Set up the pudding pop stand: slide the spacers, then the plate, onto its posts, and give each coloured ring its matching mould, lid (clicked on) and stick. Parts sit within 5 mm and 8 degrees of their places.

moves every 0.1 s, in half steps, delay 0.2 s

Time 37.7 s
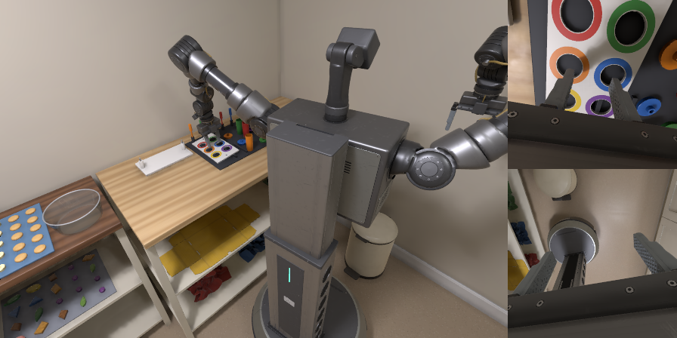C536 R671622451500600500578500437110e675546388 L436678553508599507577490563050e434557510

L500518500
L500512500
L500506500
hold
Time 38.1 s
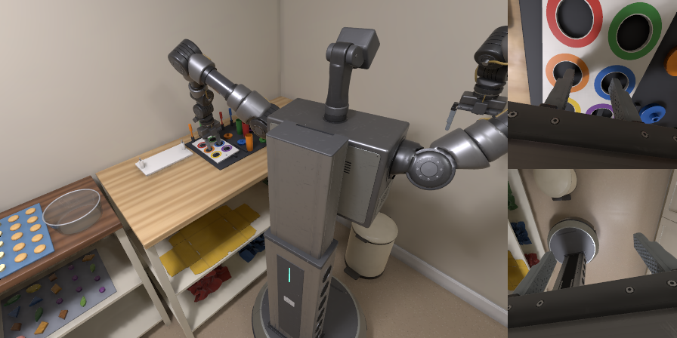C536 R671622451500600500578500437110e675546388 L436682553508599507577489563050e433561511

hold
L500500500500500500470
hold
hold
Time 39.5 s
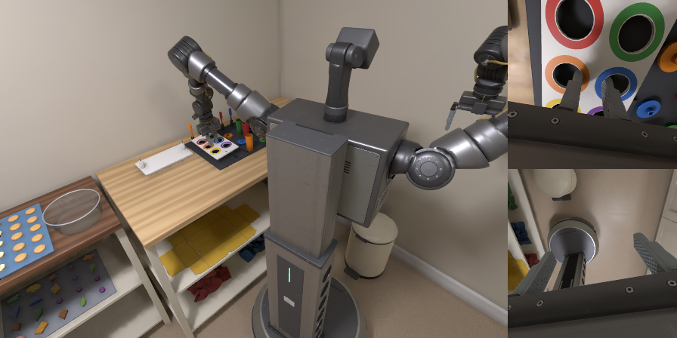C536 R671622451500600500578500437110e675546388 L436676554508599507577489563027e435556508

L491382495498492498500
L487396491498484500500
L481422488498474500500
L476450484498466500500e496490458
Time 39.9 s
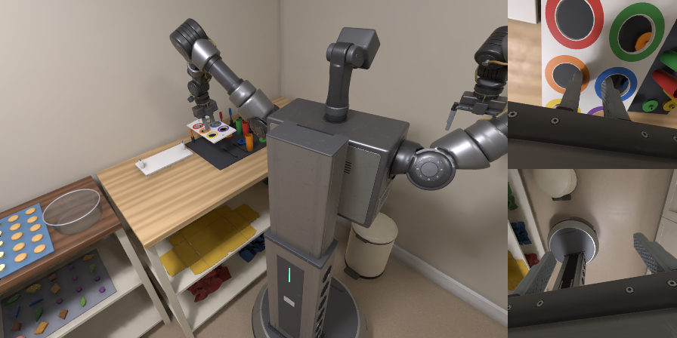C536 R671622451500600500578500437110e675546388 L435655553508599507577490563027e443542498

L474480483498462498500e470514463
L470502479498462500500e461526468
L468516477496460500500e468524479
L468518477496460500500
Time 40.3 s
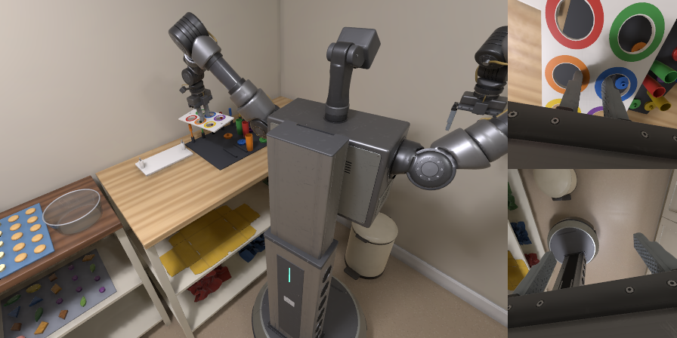C536 R671622451500600500578500437110e675546389 L431641550507600507561490579027e443539489

L470518477496458500500
L470516477496458500500
L469516475496458500500
L467518475496458500500
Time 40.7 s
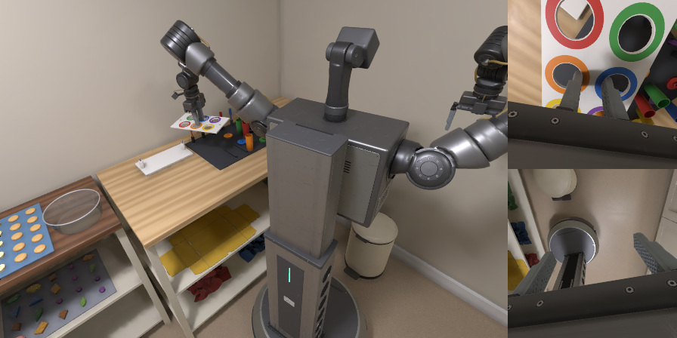C536 R671622451500600500578500437110e676546388 L424644546505600506536492593027e437543486

L468518477496460502500
L467518475496460502500
L469516475498458500500
L469516475498458500500
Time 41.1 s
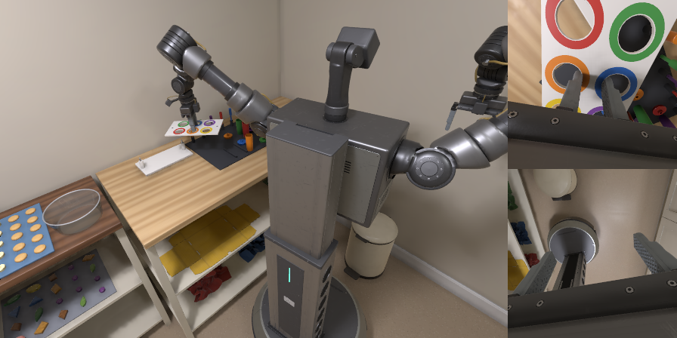C536 R671622451500600500578500437110e676546388 L418648541503600505508495600027e434546484

L467518475496458500500
L468518477496460500500
L468518477496458500500
L470516477498458500500
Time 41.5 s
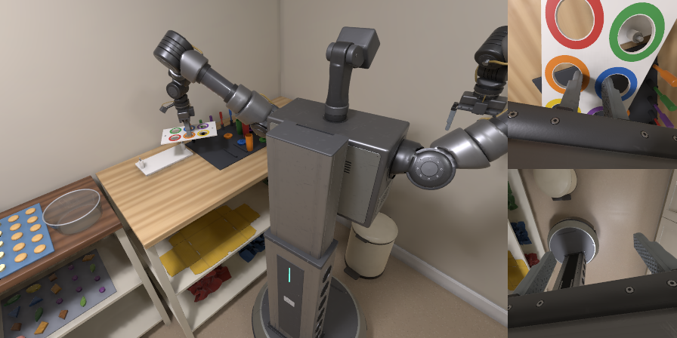C536 R671622451500600500578500437110e676546388 L412651536501600504480497598027e431549482

L474518477496458500500
L476520478496460500500
L476526480496462502500
L476532482498468502500
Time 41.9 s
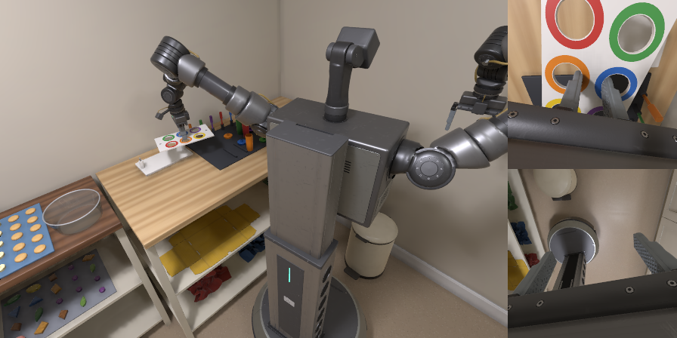C536 R671622451500600500578500437110e676546388 L406655532501600502456499590027e428553480

L481538488498480500500
L487540491500492500500
L496528496
L500510498
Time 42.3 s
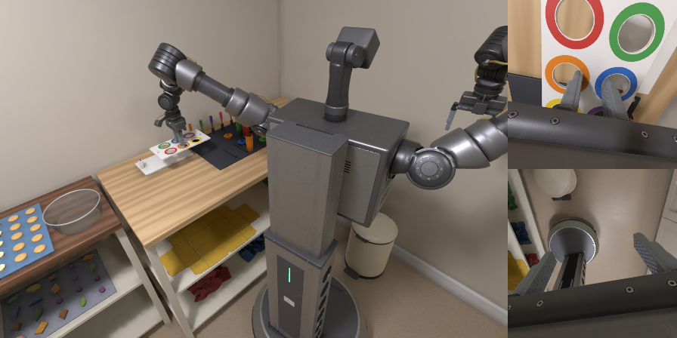C536 R671622451500600500578500437110e676546388 L401662528500600500435500576027e425557480

L502500498
hold
hold
L482500504
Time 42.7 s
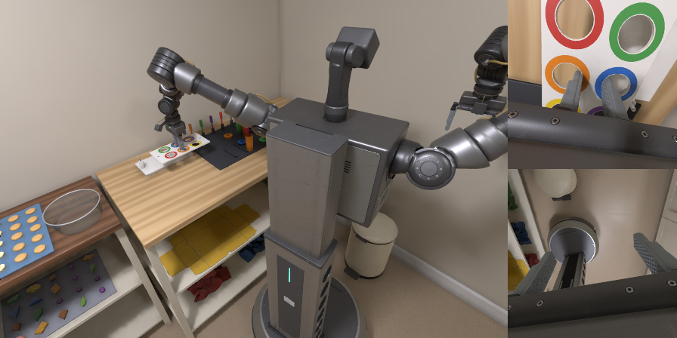C536 R671622451500600500578500437110e676546388 L400665528500600500434500575027e423560480

L461502510
L437504516
L426504520
L418504520
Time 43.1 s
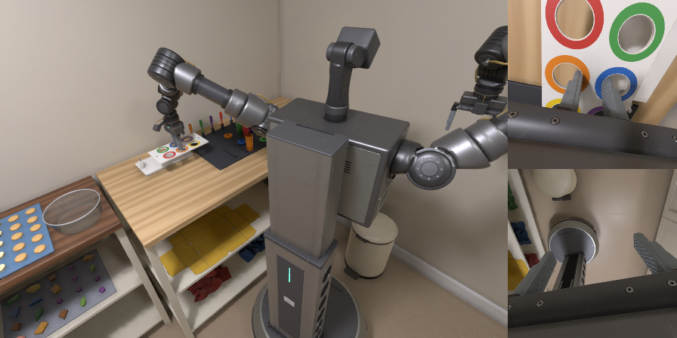C536 R671622451500600500578500437110e676546388 L397666529500600500434500575027e423561482

L418504520
L430502519
L447502513
L471500507
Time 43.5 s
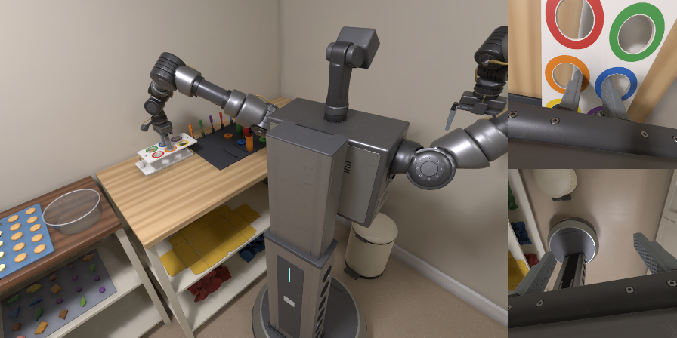C536 R671622451500600500578500437110e676546388 L381667533500600500434500575027e421567490

hold
hold
hold
hold
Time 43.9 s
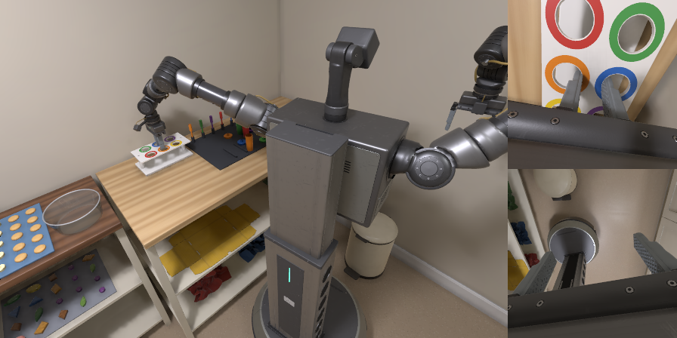C536 R671622451500600500578500437110e676546388 L374667535500600500434500575027e420570495

L500506500498498500500
L498512500
L500516500
L500514500
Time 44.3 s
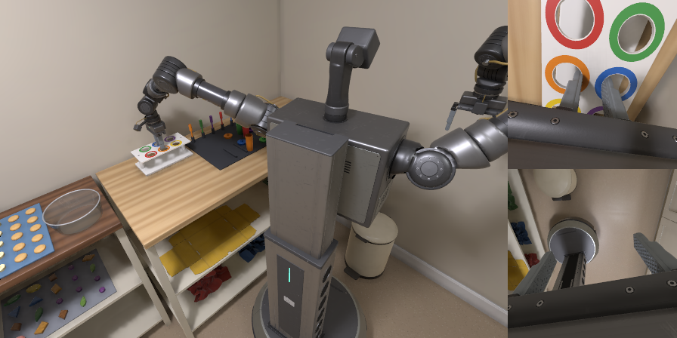C536 R671622451500600500578500437110e676546388 L374667535500600500434500575027e420571495

hold
hold
hold
hold
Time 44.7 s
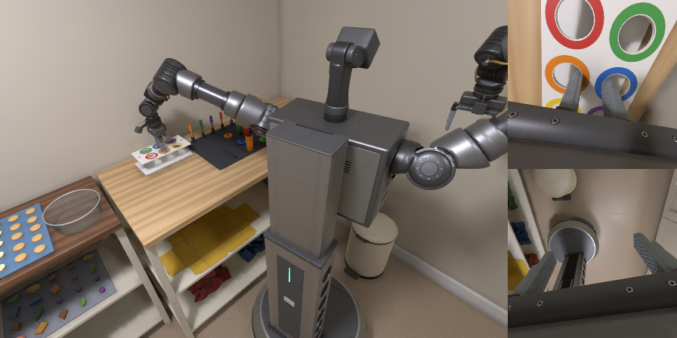C536 R671622451500600500578500437110e676546388 L374670535499600499434500575027e420572496

hold
hold
L502498498
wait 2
L502504498
L502512498
L502516498
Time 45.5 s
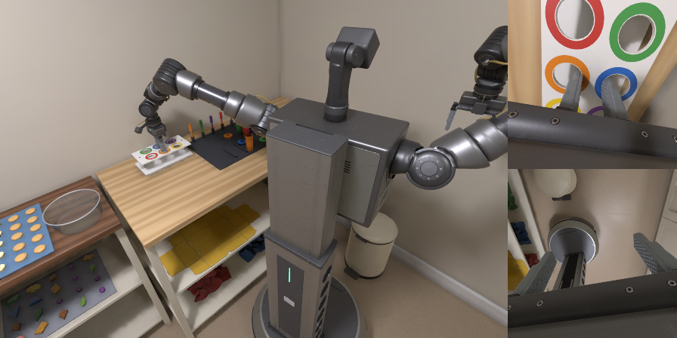C536 R671622451500600500578500437110e676546388 L374670535499600499434500575027e420572496

L502514498
hold
hold
hold
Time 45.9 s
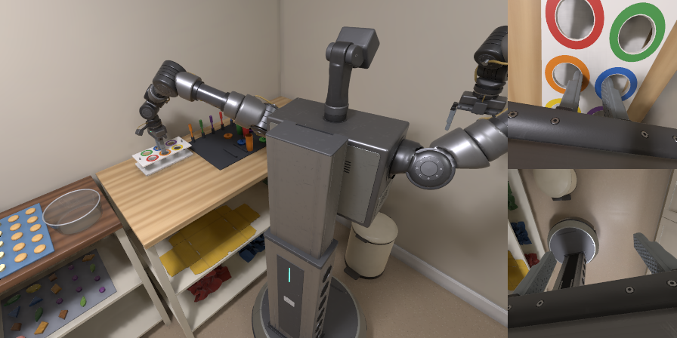C536 R671622451500600500578500437110e676546388 L374673535500600500434500575027e419574496

L500502498500498500519
hold
hold
hold
hold
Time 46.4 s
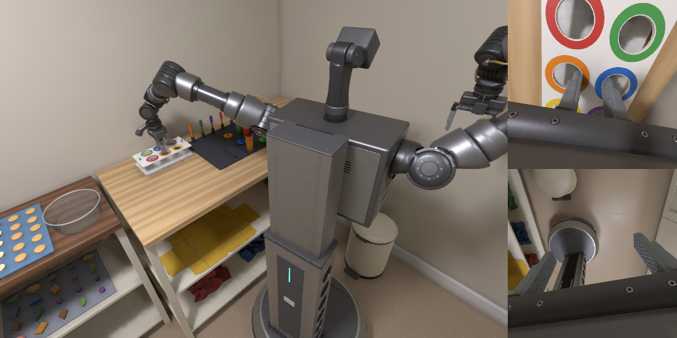C536 R671622451500600500578500437110e676546388 L374673535500600500434500575036e419574495

hold
L500488500
L502472500
L513450507
L532430519
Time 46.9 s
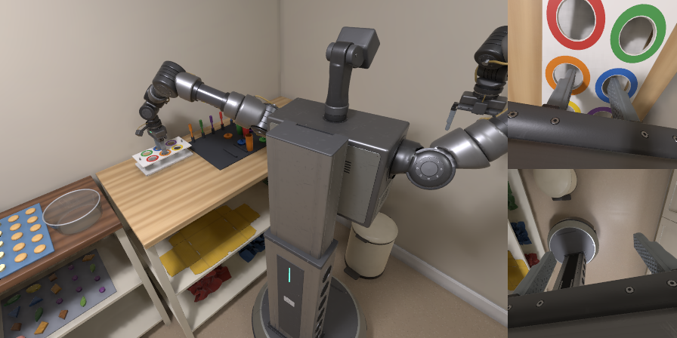C536 R671622451500600500578500437110e676546388 L374673535500600500433500575046e419574496

L554428533500508500510
L568446541500518500500
L579468548498530500500
L588482553500536498500
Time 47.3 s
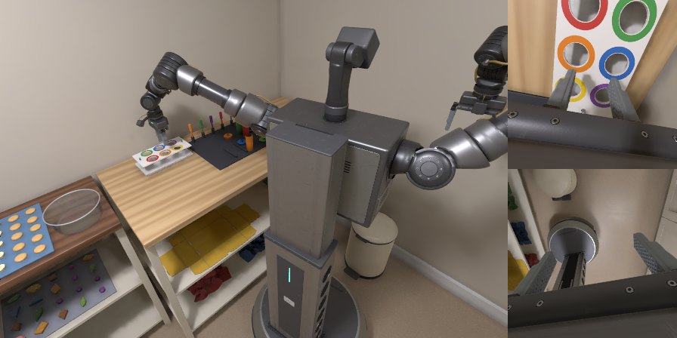C536 R671622451500600500578500437110e676546389 L379661538500600500434500576046e423565495

L594490559500538498500
L599494560500538498500
L601496562500536500500
L603500564500534500500
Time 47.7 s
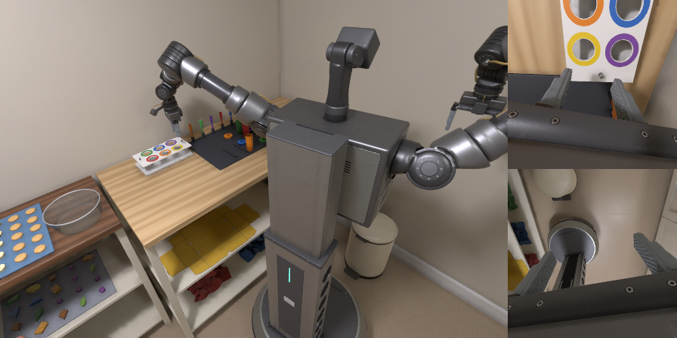C536 R671622451500600500578500437110e676546389 L396656548500600499453500588056e428559498

L603502562500532498500
L601502562500532498500
L599500562502532498500e531494549
L603500562502534500500
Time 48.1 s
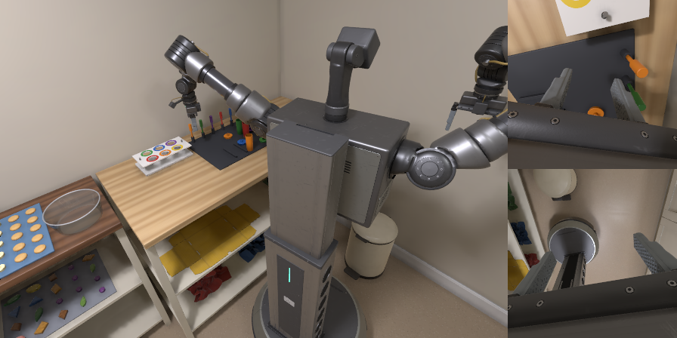C536 R671622451500600500578500437110e675546388 L417656560499600499475501597056e433556506

L603500560500534500500
L603500562500534498500
L599502560500536498500
L594504559500538498500
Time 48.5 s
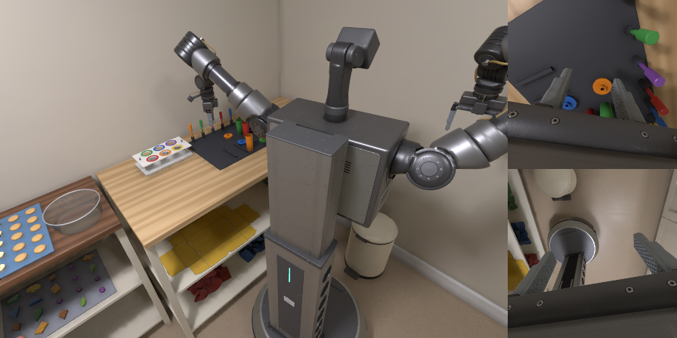C536 R671622451500600500578500437110e675546389 L437656572499600499498501600056e440555516

L588506555502536498500
L584508552502530498500
L573512543502520500500
L554518533500510500500
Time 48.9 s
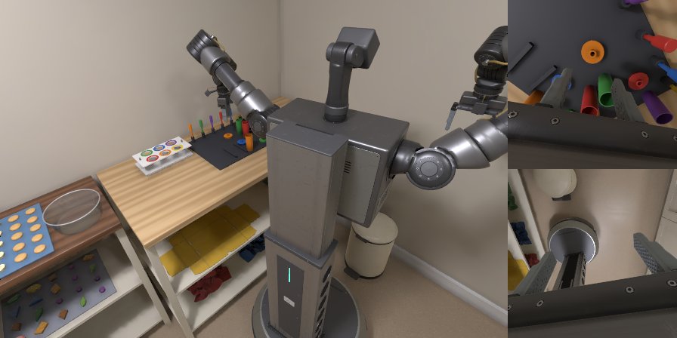C536 R671622451500600500578500437110e675546388 L453657582500600499520501598056e449556528

L532516519
L513510509
hold
hold
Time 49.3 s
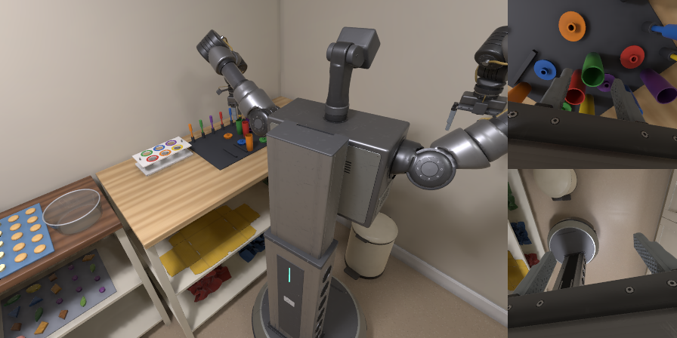C536 R671622451500600500578500437110e675546388 L466660590499600499531501595056e455559536

hold
hold
hold
hold
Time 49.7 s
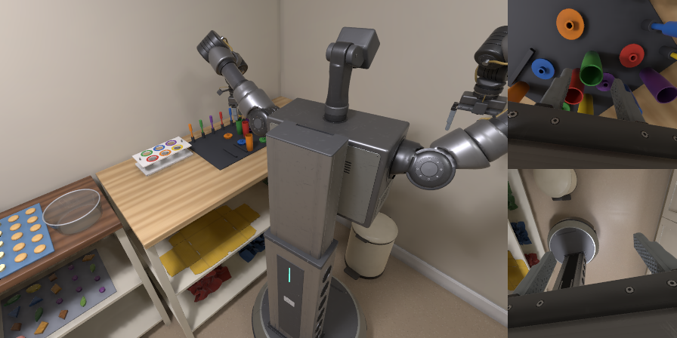C536 R671622451500600500578500437110e675546388 L467660591500600499531501595056e455559536

L498500500
hold
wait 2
L502514498
L504528496502500500500
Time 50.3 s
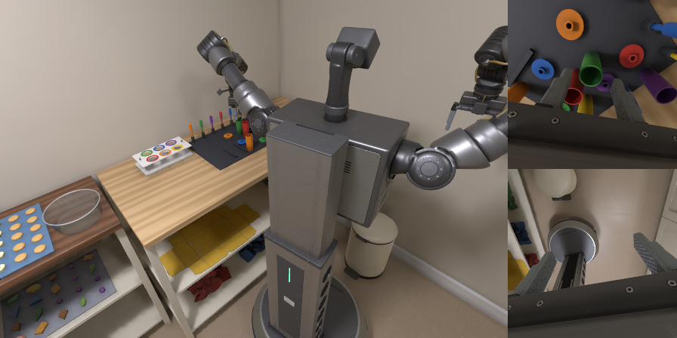C536 R671622451500600500578500437110e675546388 L467660591500600499531501595056e455559536

L502540496
L500540498
L500534500e501516512
L502522500
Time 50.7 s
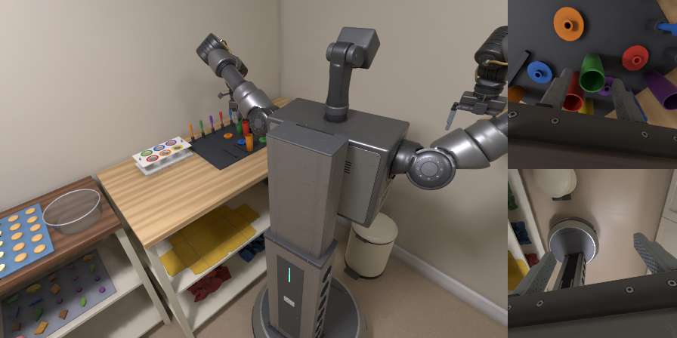C536 R671622451500600500578500437110e675546388 L467666590500600500531500595056e454562537

L500510500
hold
hold
L500500500500500500475
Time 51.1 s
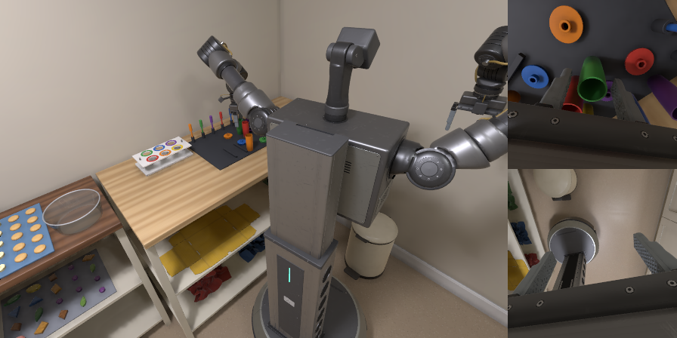C536 R671622451500600500578500437110e675546388 L468670590500600500531500595056e454564539

hold
hold
hold
hold
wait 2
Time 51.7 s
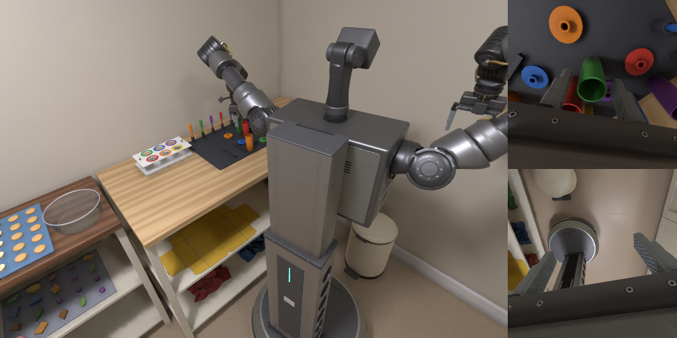C536 R671622451500600500578500437110e675546388 L468670590500600500531500595055e454564539

hold
L500496500
L500480500500500500494
L498464498
L485452489
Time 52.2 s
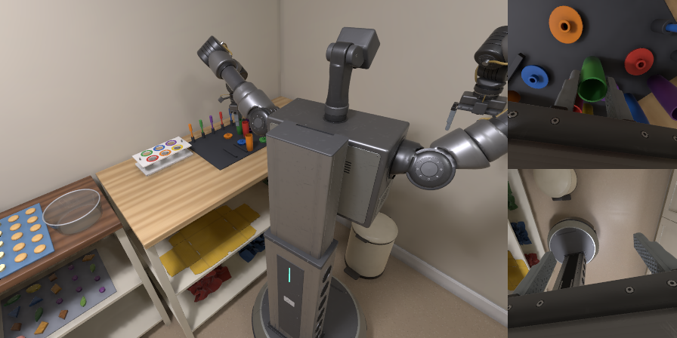C536 R671622451500600500578500437110e675546388 L468670590500600500531500595035e454564539

L464448478
L434454462500496500500
L411464451500492500500
L398476442498490500500
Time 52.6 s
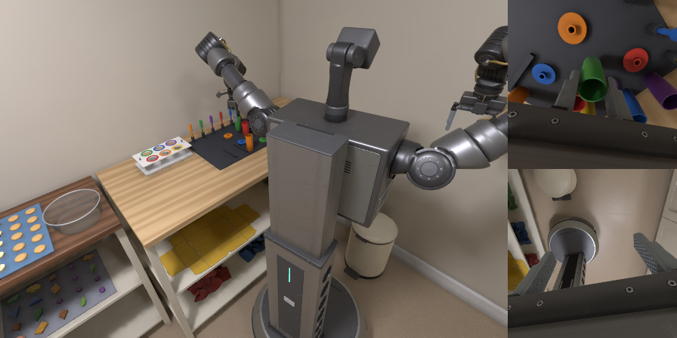C536 R671622451500600500578500437110e675546388 L465662589500600500531500595035e453559534

L393480440498488500500
L393482440500488502500
L395484440500490502500e474482442
L393484440500490502500
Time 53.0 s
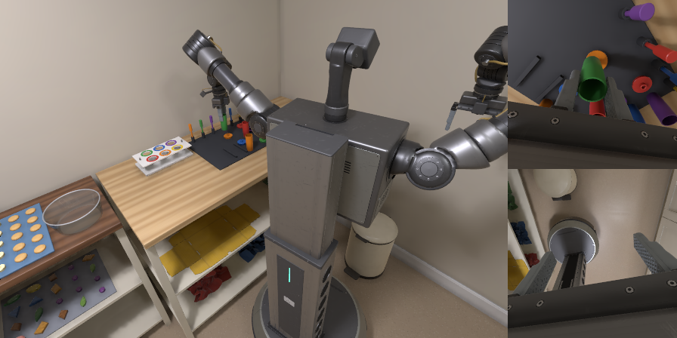C536 R671622451500600500578500437110e675546388 L445656578500600500525500597035e444555521

L394484442498490500500
L394486442500490500500
L394486442500490500500
L393486440500490502500
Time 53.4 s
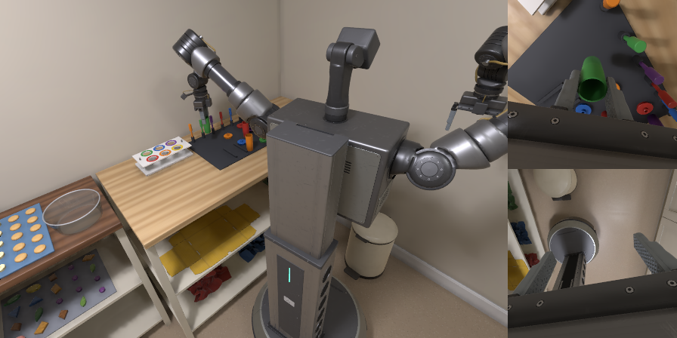C536 R671622451500600500578500437110e675546388 L425653567500600500518500598035e438553510

L395484440498490502500
L395486440498492502500
L396486442500492500500
L394488442500490500500
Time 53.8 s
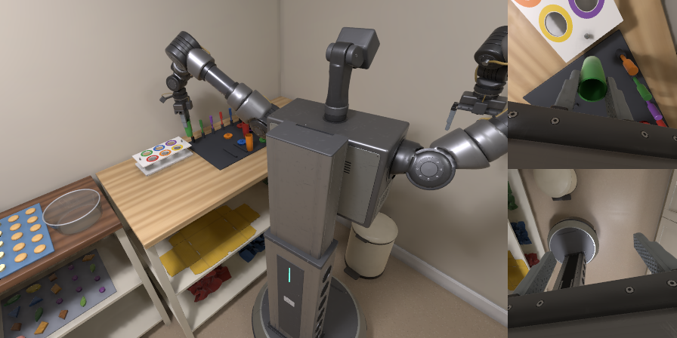C536 R671622451500600500578500437110e675546388 L406651557500600501512499599035e434553503

L392488443500490500500
L393490440500488502500
L393494440500488502500
L396506442498490502500
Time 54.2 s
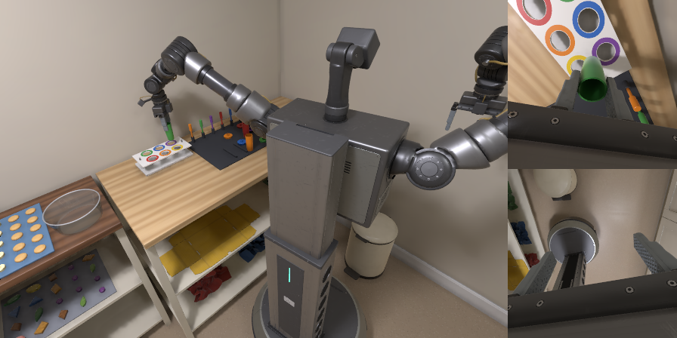C536 R671622451500600500578500437110e675546388 L382648544501600500505500600035e430557500

L402518446498492502500
L430530463
L460534480
L485524491
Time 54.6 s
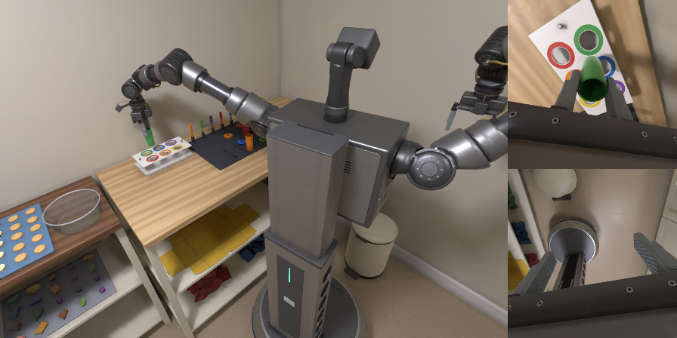C536 R671622451500600500578500437110e675546388 L364648534500600500499500600035e424567502

L498510496500500500500
hold
hold
hold
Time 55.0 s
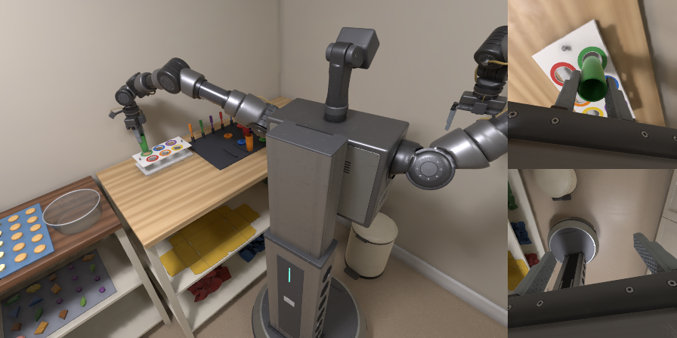C536 R671622451500600500578500437110e675546388 L356653530500600500497500600035e422573502

L498510500
L500520500
L500536500
L500546500
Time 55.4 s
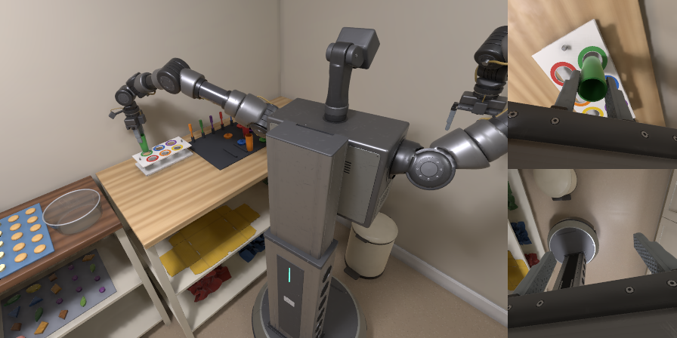C536 R671622451500600500578500437110e675546388 L356654530500600500497500600035e421574502

L500554502
L500554500
L500542500
L500526500
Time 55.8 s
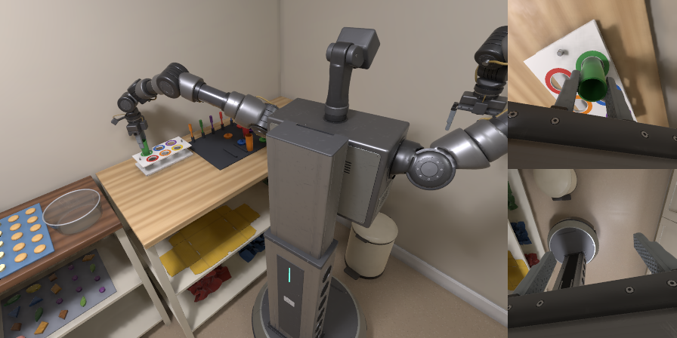C536 R671622451500600500578500437110e675546388 L356662530500600500497500600035e419578502

L500512500
hold
hold
L500500500
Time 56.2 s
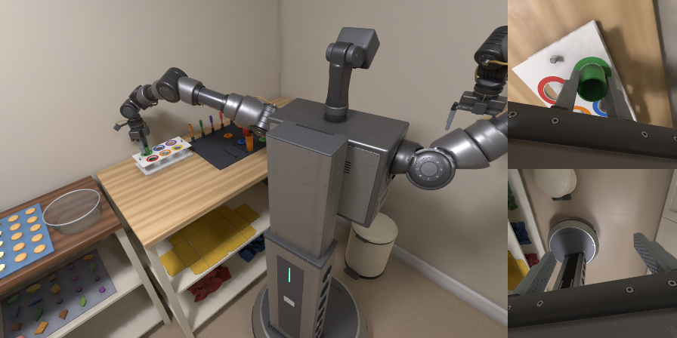C536 R671622451500600500578500437110e675546388 L356668530500600500497500600035e418582502

hold
L500500500500500500519
hold
hold
hold
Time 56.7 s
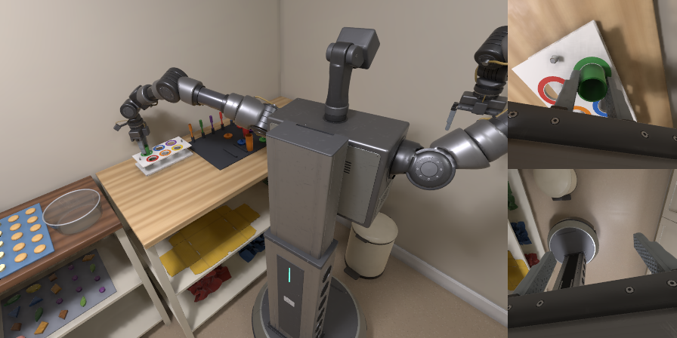C536 R671622451500600500578500437110e675546388 L356668530500600500497500600036e418582502

hold
hold
L502490500
L502472500
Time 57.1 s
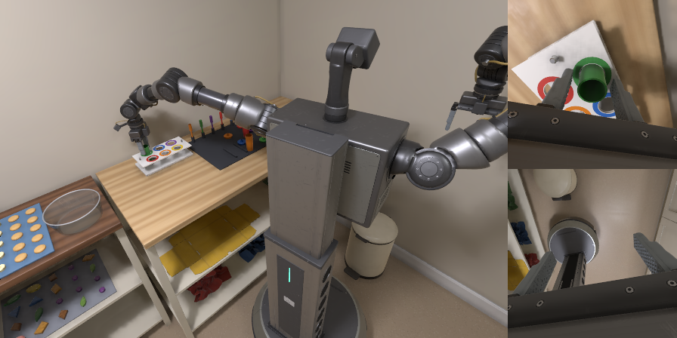C536 R671622451500600500578500437110e675546388 L356668530500600500497500600054e418582502

L506444501
L515416505
L533400513500500500503
L555400525
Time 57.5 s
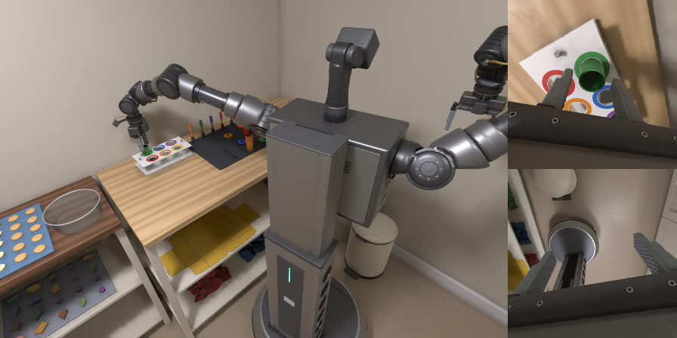C536 R671622451500600500578500437110e675546389 L356663530500600500497500600054e419578502

L576420535
L593446541
L603472546
L609492547
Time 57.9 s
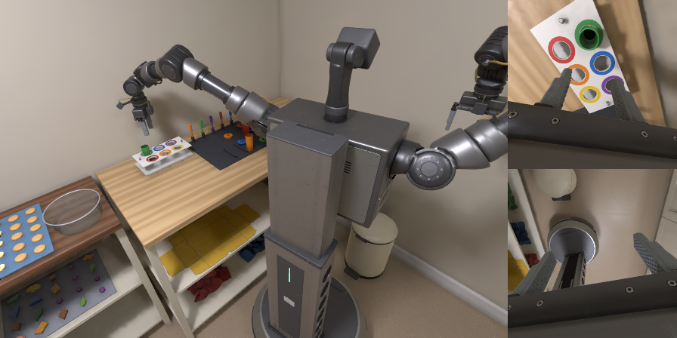C536 R671622451500600500578500437110e675546389 L368644535499600500497500600057e427562501

L609506547
L609514549
L609516549
L607518549
